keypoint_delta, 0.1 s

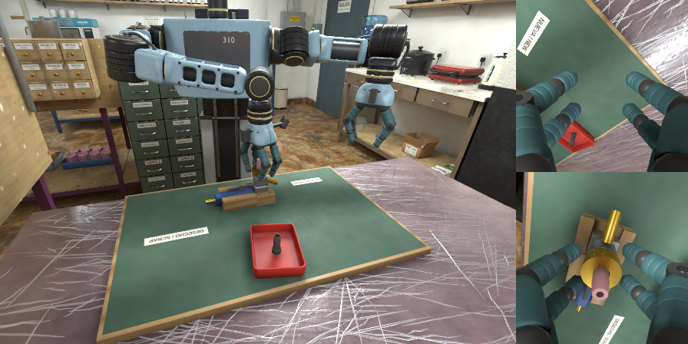R 9 327 632, 2 100 2, 60 1 -80, 38, tips 19 -27 131, 19 27 131, -19 27 131, -19 -27 131. L 276 237 639, -4 100 -8, 88 0 -48, 45, tips 19 30 131, 19 -31 131, -19 -30 131, -19 30 131. Base. Camera 435, 1 47 88, 100 -1 0

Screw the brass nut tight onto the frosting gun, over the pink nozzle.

R499501500503499497498499504t500500499i500500500m500500500r500500500 L500500500504500498496500502t500500500i500500500m500500500r500500500
